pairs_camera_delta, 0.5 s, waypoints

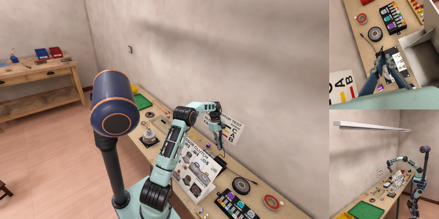R 379 249 1084, 21 95 21, -86 28 -42, 12. Base. Camera 1048, 5 -80 -59

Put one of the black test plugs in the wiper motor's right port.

position x=-42 y=+77 z=+21 rotation rx=-13.9 ry=+4.6 rz=-4.4 grip=-12 | base forward=+0 left=+0 turn_left=+0.0
